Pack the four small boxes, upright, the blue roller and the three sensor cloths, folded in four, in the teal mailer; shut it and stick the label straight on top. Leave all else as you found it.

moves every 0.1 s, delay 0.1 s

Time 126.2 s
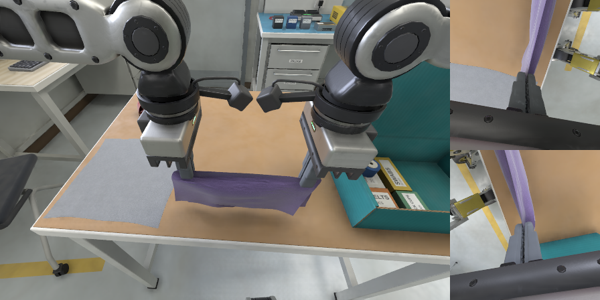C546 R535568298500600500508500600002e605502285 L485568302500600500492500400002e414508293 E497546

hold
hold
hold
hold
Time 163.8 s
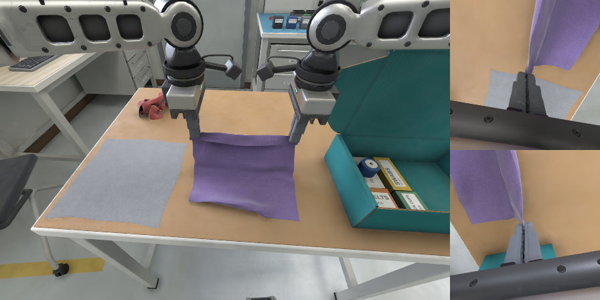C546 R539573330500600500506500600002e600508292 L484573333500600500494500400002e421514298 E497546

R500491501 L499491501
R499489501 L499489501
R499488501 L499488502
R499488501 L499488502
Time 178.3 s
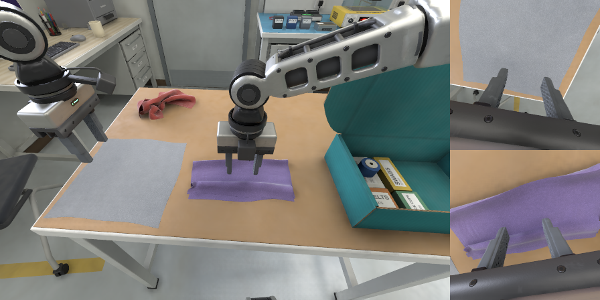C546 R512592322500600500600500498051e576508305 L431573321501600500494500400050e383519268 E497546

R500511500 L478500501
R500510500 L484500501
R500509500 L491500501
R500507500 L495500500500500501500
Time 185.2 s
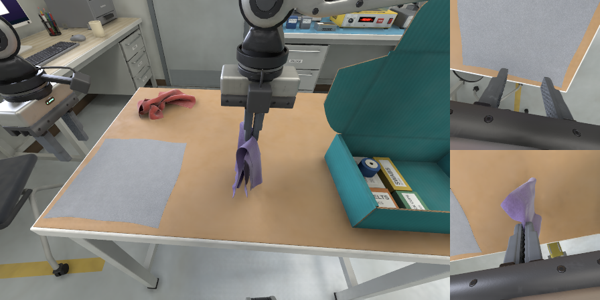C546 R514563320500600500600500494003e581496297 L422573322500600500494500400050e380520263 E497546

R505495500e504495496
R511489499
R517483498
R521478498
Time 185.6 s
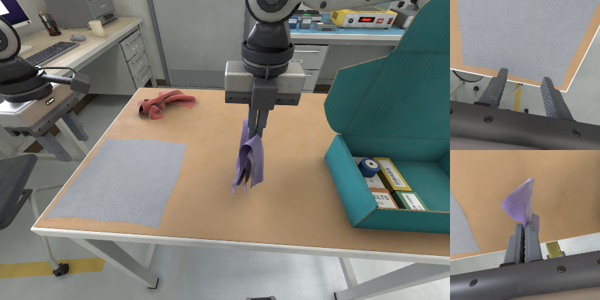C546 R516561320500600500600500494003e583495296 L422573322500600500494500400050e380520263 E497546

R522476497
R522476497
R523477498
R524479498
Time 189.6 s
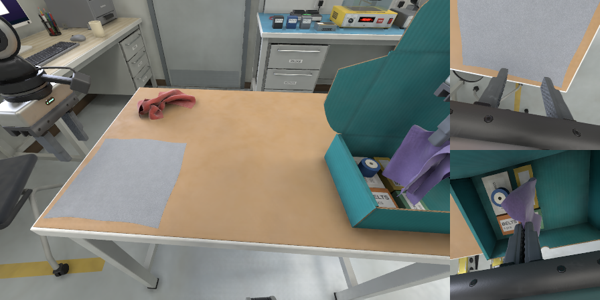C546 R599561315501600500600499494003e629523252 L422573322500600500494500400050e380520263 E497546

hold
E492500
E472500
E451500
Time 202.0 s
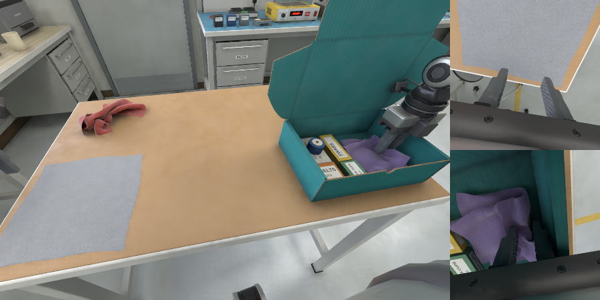C546 R609594342500600500598500519023e625533272 L402573299500600500518500402050e376520232 E483546

R500490500
R499484500
R499481500
R499479500
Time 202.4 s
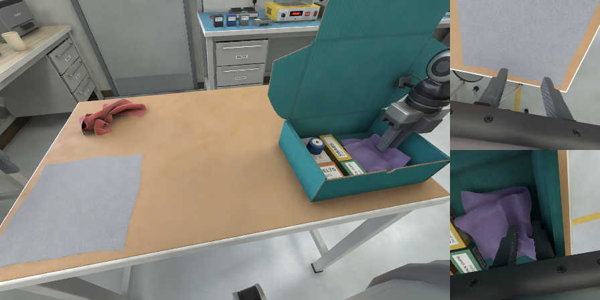C546 R609590342500600500598500519023e625533272 L402573299500600500518500402050e376520232 E483546

R498478499500500500515
R493475496
R488473493500500500515
R486473492
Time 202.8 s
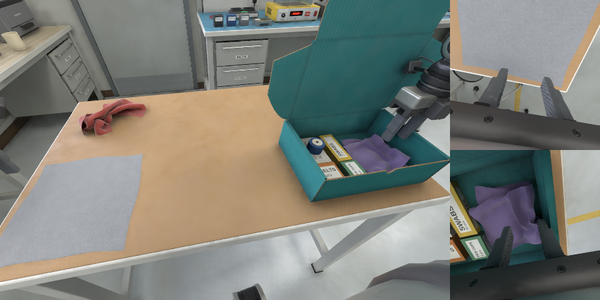C546 R607580341500600500598500518038e625533271 L402573299500600500518500402050e376520232 E483546

R485474492499500500512
R483476490
R483479487500500500507
R486484489
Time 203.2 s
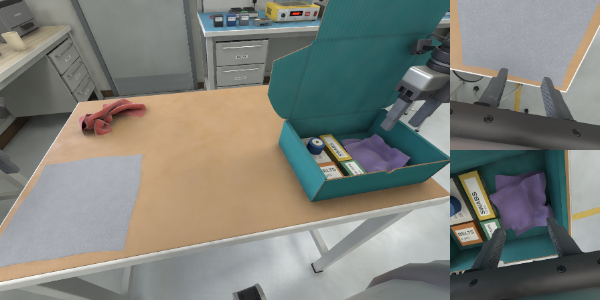C546 R602570338500600500598500518064e625532272 L402573299500600500518500402050e376520232 E483546

R489489492
R494494496
hold
hold
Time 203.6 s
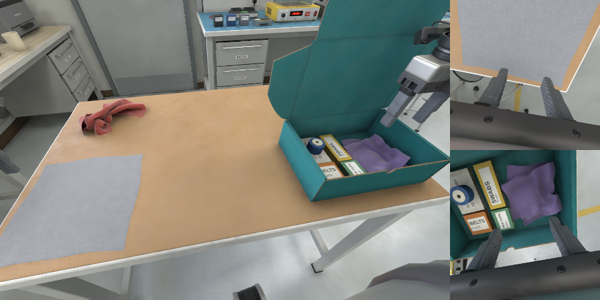C546 R596563333500600500598500518071e625532271 L402573299500600500518500402050e376520232 E483546

hold
R500500499499496500500
R500500499500492500500
R499499498500488500500
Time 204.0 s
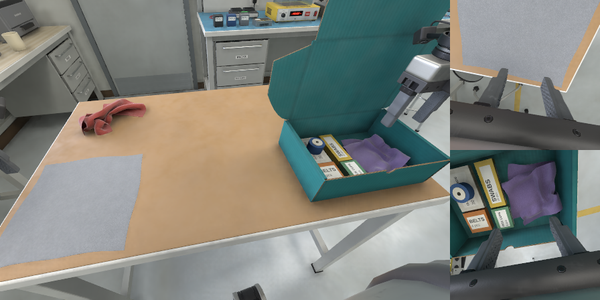C546 R596563333500600499597500522071e625532272 L402573299500600500518500402050e376520232 E483546

R499499498500484500500
R499499498500482500500
R500499497500482500500
R500499497500483500500
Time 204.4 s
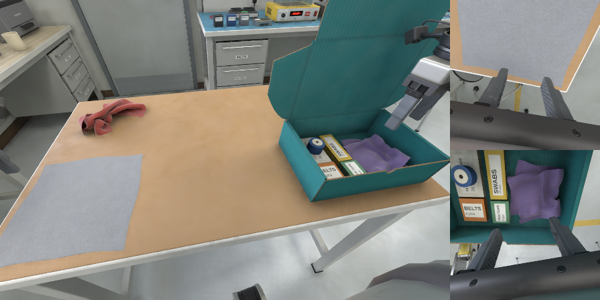C546 R596563332500600500589500545071e625532271 L402573299500600500518500402050e376520232 E483546

R499499498500483500500
R499499498500483500500
R499499498500483500500
R499499498500483501500
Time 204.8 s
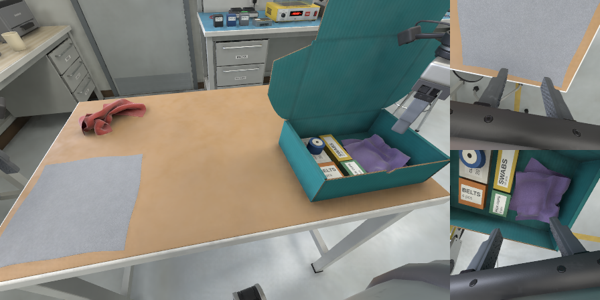C546 R595562331500600500574500567071e625532271 L402573299500600500518500402050e376520232 E483546

R499499497500482501500
R500499497500482500500
R500498498500483500500
R499499498500483500500
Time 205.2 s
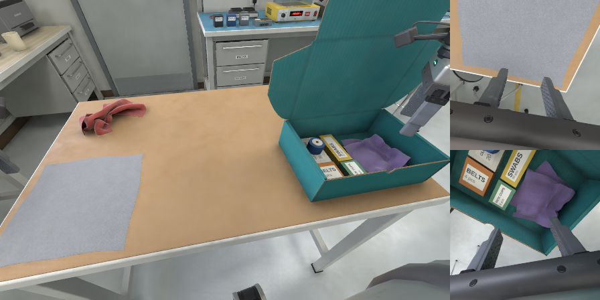C546 R595562330500600499553501585071e626532270 L402573299500600500518500402050e376520232 E483546

R499499497500483500500
R499499497500483500500
R499499498500483500500
R500499498500483500500
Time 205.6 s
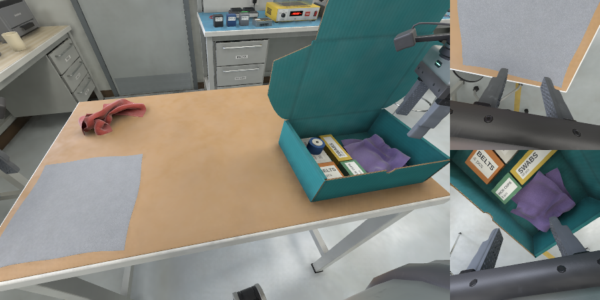C546 R595561329500600499529501596071e626532270 L402573299500600500518500402050e376520232 E483546

R500499498500483500500
R499499498500486500500
R499499498500491500500
R500500499500495500500
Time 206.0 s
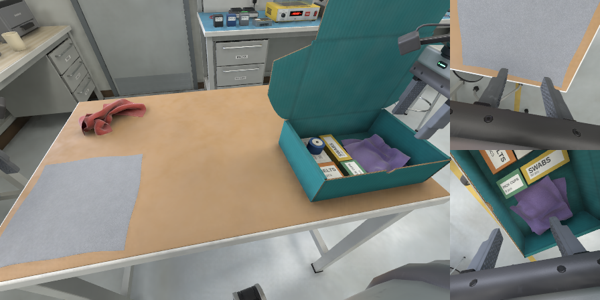C546 R594561328500600499506501600071e626532269 L402573299500600500518500402050e376520232 E483546

hold
hold
hold
R500501499500504500496
R501502499500508500488
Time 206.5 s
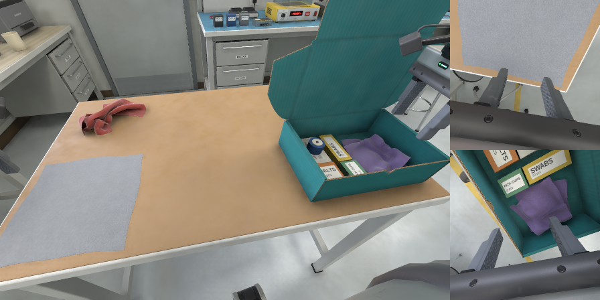C546 R594561328500600499503501600071e626532269 L402573299500600500518500402050e376520232 E483546

R501504498500513500500e500505497
R502506497500516500493e500506496
R502506497500517500500
R502506497500517500493
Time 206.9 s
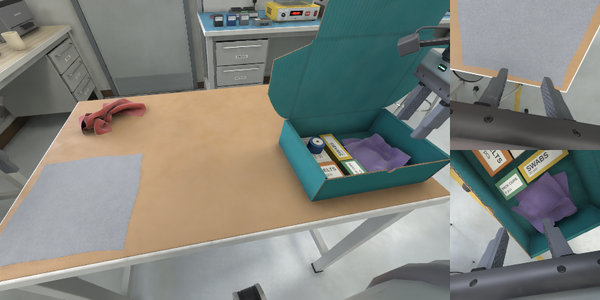C546 R595562327500600499521501598052e626534268 L402573299500600500518500402050e376520232 E483546

R502506497500517500500
R502505497500517500492
R502506497500517500500
R502506497500517500493
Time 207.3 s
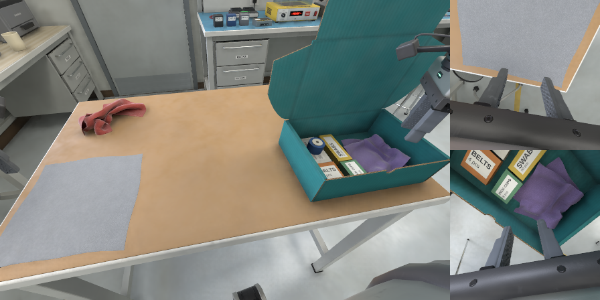C546 R596565326500600499543500590037e627535265 L402573299500600500518500402050e376520232 E483546

R502506497500517500500
R502506497500517500492
R502506497500517500500
R501506497500517500493e500505496
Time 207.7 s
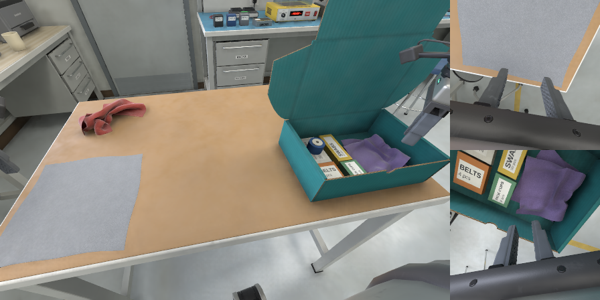C546 R597568324500600500568500573022e627536263 L402573299500600500518500402050e376520232 E483546

R501506497500517500500e500506496
R502505497500517500494
R502506496499517500500
R502506497499517500493
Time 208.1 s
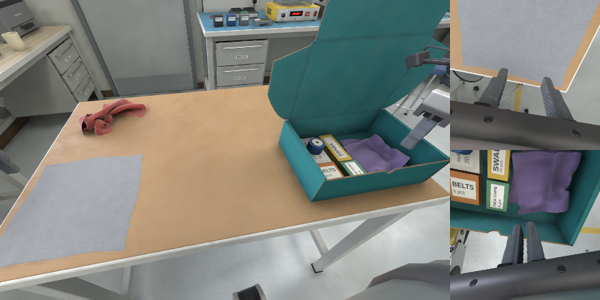C546 R597571323500600500585500553007e627538261 L402573299500600500518500402050e376520232 E483546

R502507497500516500500
R502509497500515500500
R501516497500512500500
R501523497500508500500
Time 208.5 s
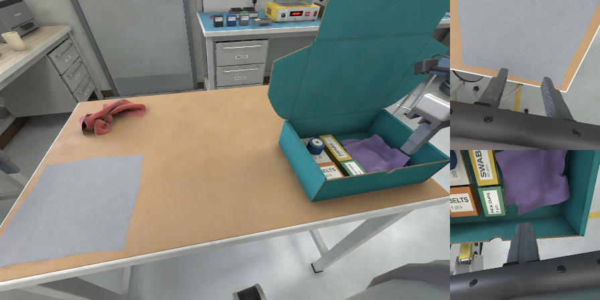C546 R598574322499600499595501530000e627538259 L402573299500600500518500402050e376520232 E483546

R501526497500506500500
R500526498500506500500e500504494
R500524498e500504495
R500521499e500503496
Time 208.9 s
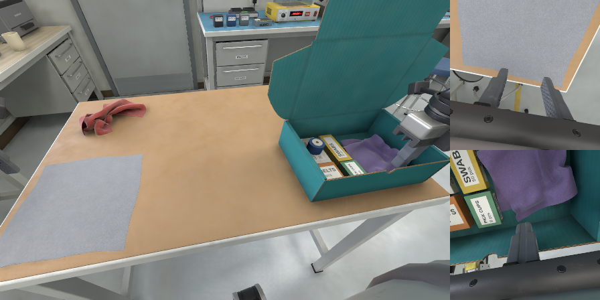C546 R599583320499600499598501520000e628539255 L402573299500600500518500402050e376520232 E483546

R500519499
R500516500
R500512500
R500508500
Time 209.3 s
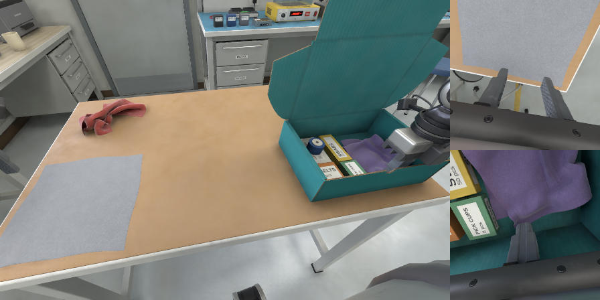C546 R599594320499600499598501519000e628540254 L402573299500600500518500402050e376520232 E483546

R500506500
R500504500
hold
hold
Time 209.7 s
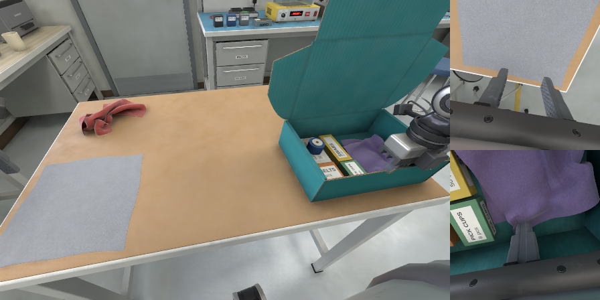C546 R599596320499600499598501519000e628540254 L402573299500600500518500402050e376520232 E483546

R500500500
hold
hold
R500501500
hold
R500501500
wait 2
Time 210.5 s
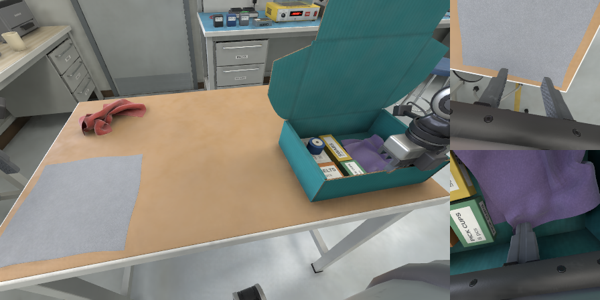C546 R599597320499600499598501519000e628540254 L402573299500600500518500402050e376520232 E483546

hold
hold
R500501500
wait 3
R500501500
hold
hold
R499501500
R497501500
R495501500
R494501500
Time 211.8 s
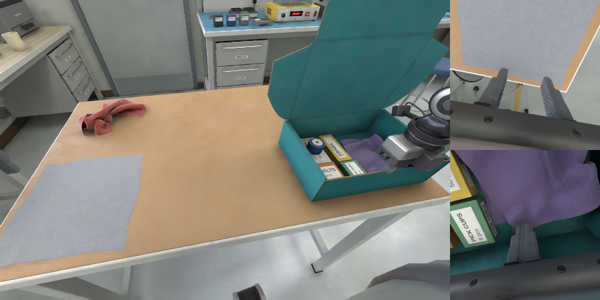C546 R598597320499600500598501519000e628539255 L402573299500600500518500402050e376520232 E483546

R494501500
R493501501
R493501502
R494501502
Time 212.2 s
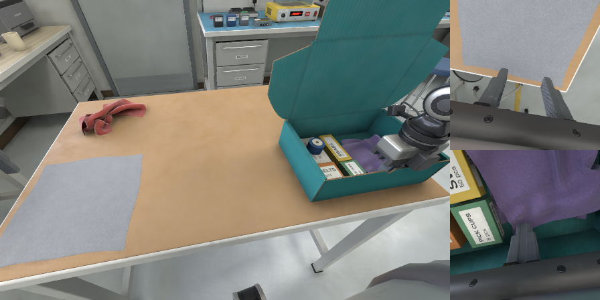C546 R595597321499600500598501519000e628539256 L402573299500600500518500402050e376520232 E483546

R494501502
R494501503500500500500
R495501502
R496501501
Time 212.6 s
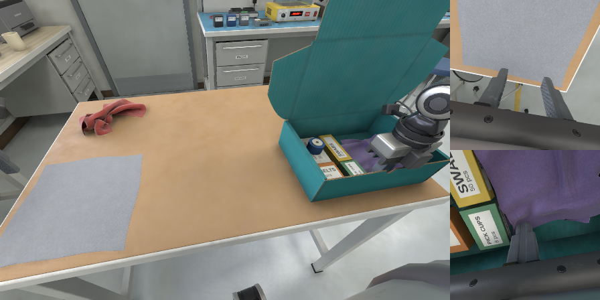C546 R593597322500600500598500519000e628538258 L402573299500600500518500402050e376520232 E483546

hold
hold
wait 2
R500496501
R500491501
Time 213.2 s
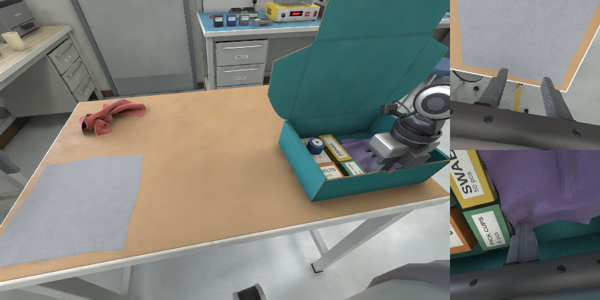C546 R592597322500600500598501519000e628538259 L402573299500600500518500402050e376520232 E483546

R500484501
R500480501500500500510
R501478501500499500507e499504502
R501477502500497500512
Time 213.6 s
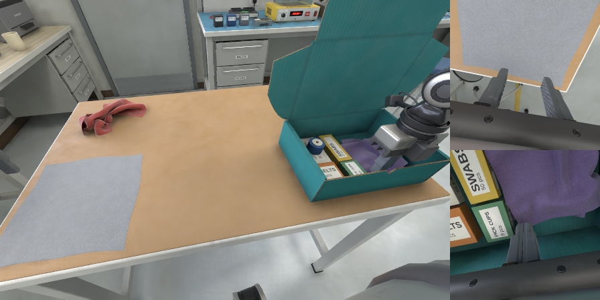C546 R592591322499600500598501519010e627538259 L402573299500600500518500402050e376520232 E483546

R502476504500491500500
R503475505500485500527
R502474506500482500500
R502476506500482500500
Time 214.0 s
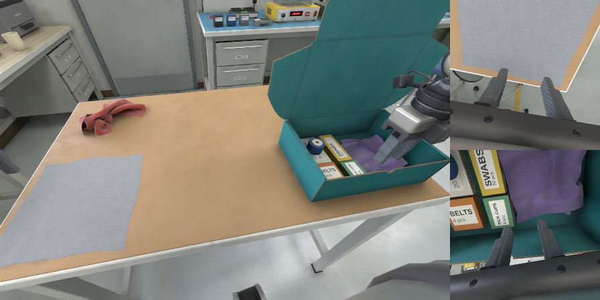C546 R593580323499600500595501532040e627538261 L402573299500600500518500402050e376520232 E483546

R501483504500482500500
R501489503500482500503
R500492502500482500500
R500493502500482500500
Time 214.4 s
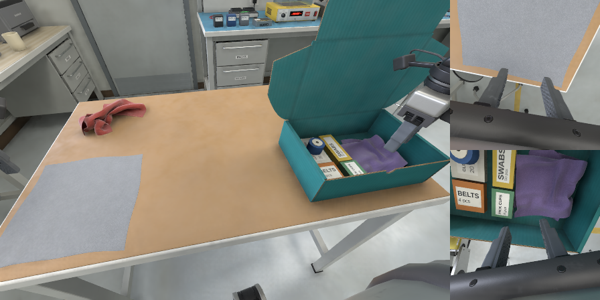C546 R594572325499600500584501554043e627536264 L402574299500600500518500402050e376520232 E483546

R500493502500482500500
R500492502500483500503
R499492501500483500500
R499493501500482500500
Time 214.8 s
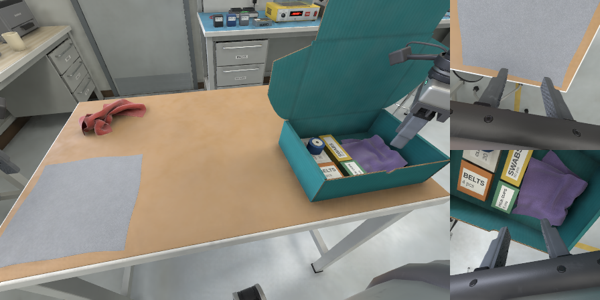C546 R594568326500600500564501577046e627535266 L402574299500600500518500402050e376520232 E483546

R500493502500482500500
R500492502500482500503
R500492502500482500500
R500493502500483500500
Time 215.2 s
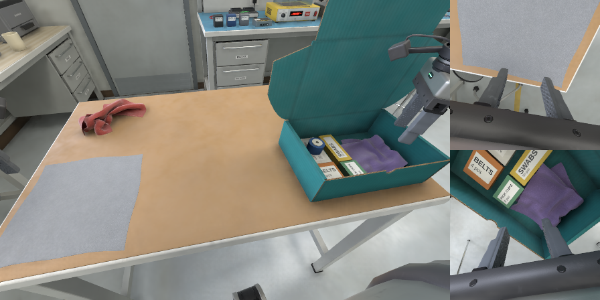C546 R593566327500600499543501590049e626534268 L402573299500600500518500402050e376520232 E483546

R500494501500487500500
R500496501500491500500
R500498501500495500500
hold
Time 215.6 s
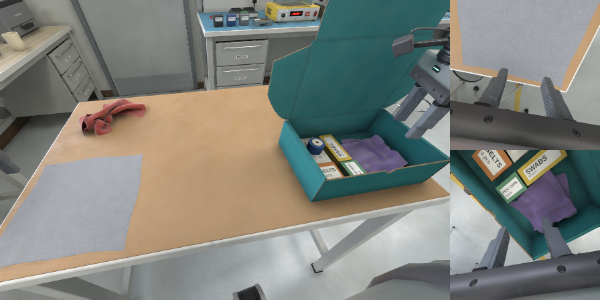C546 R593562328500600499520501598049e626533269 L402573299500600500518500402050e376520232 E483546

hold
R491500497500499500500 L500500499
R480500495500497500500 L499500498
R469500493500496500500 L498501497
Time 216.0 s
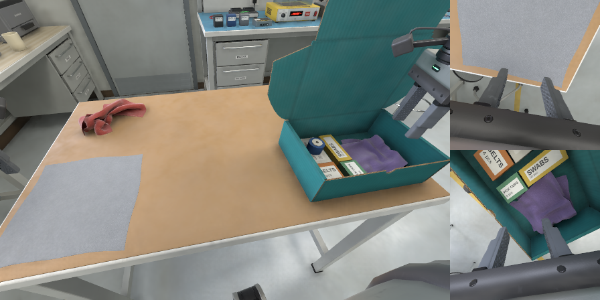C546 R592562327500600499518501598049e626533269 L402573299500600500518500402050e376520232 E483546

R461501491500495500500 L498501496
R458501490500495500500 L499501496
R457501490500495500500 L499501496
R457501490500494500500 L498501496
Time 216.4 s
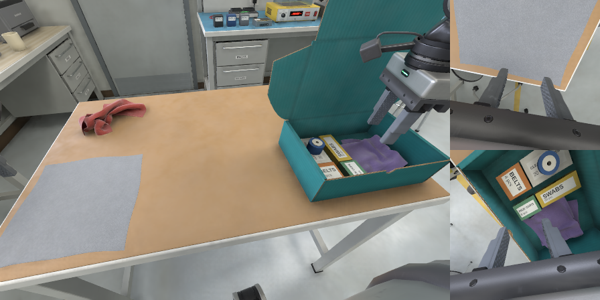C546 R576562323500600499511500599049e624529275 L401574298500600500518500402050e375520230 E483546

R458501490500494500500e487485524 L498501496
R458501490500495501500e485483525 L499501496
R458501491500495501500e483482526 L499501495
R458501490500494500500e480482528 L498501495
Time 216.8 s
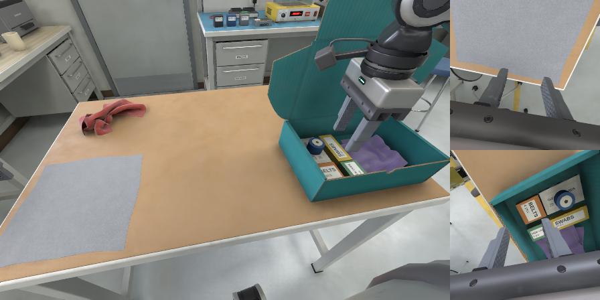C546 R557563319501600500502500600049e619523286 L400574296500600500518500402050e375521228 E483546

R458501490500494500500e476482529 L498501496
R458503490500496501500e473483528 L498502496
R459506489500497501497e470485527 L498502495
R459508487e467485526 L498503493
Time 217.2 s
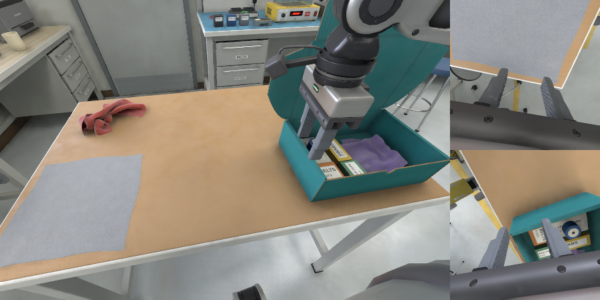C546 R538564314501600500495500600049e608515299 L400575294500600500518500402050e374521226 E483546

R459508487500498501496e464487525 L498504493
R460508487 L498504494
R460508487500499500500 L498504494
R459508487500498500500 L497504494
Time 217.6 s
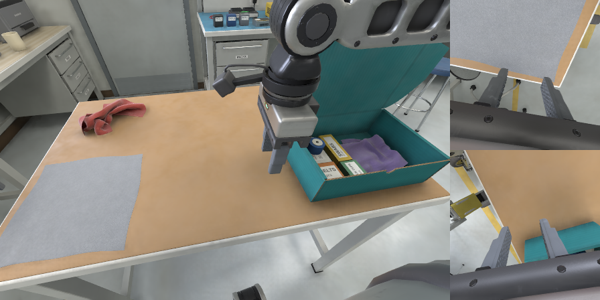C546 R520567308501600500491500600044e592509310 L399576291500600500519500402050e374522223 E483546

R459509487500498501496 L497504493
R460509487500499501500e456495513 L497503493
R460509487500499501500e454496510 L498503494
R460509487500498500500e454497507 L498504494
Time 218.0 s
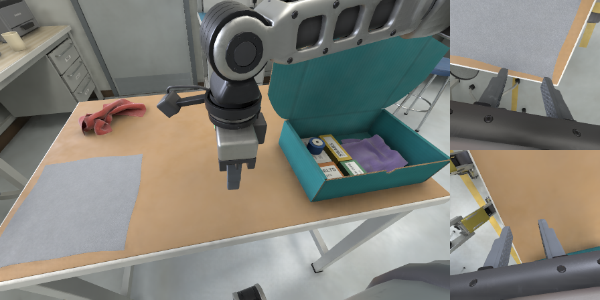C546 R504571303501600500489500599040e571506318 L398578288500600500518500402050e374524220 E483546

R460509487500498500496 L497504494
R460508486 L497503493
R459508487500499501500 L498503493
R459509487500498501500 L498504494
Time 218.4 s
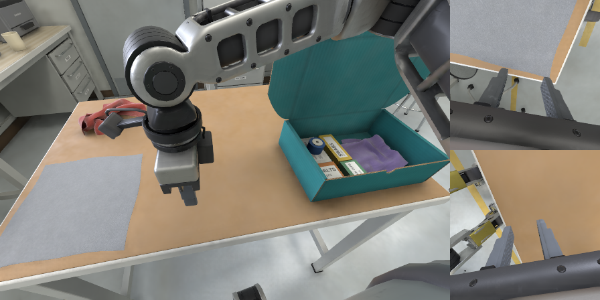C546 R486575297501600500487500599036e550506320 L396579286500600500519500402050e373525217 E483546

R460509487 L497505494500500500494
R464512488500499501500e462506492 L498508491
R467517489500499501497e466507491 L499512489500501500493
R468519490 L499514489500502500500
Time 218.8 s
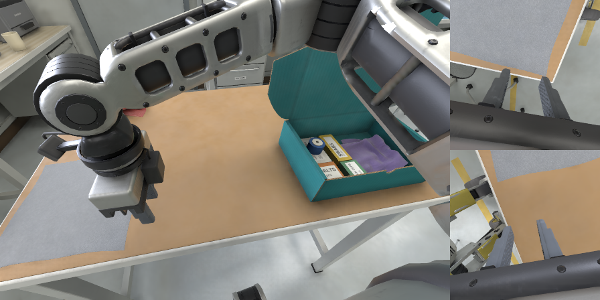C546 R468579291501600500485500599036e531509318 L395581283500600500519500402044e373526213 E483546

R469519491500500500500 L499514489499502500496
R472518492 L499515490
R477519493 L499517492500501500500
R487520496 L500519495
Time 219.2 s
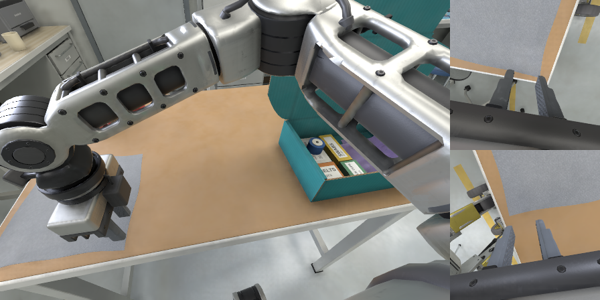C546 R453588286501600499485501599033e517515313 L395588277500600499516499401033e374528209 E483546

R496520498 L500519498
R500516500 L500516500
R500511501 L500511501
R500507500 L500507501
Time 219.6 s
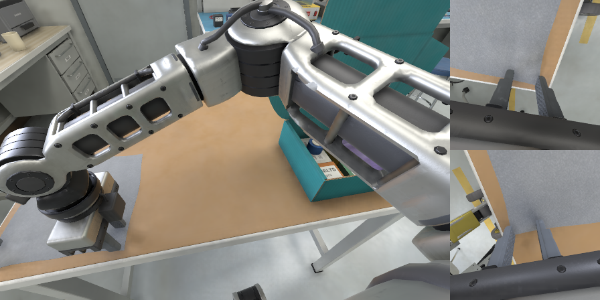C546 R450596285501600500484501599033e513521311 L395596276500600500515500401033e374530208 E483546

R500505500 L500505500
hold
hold
R500503500500500500490 L500503500499500499490
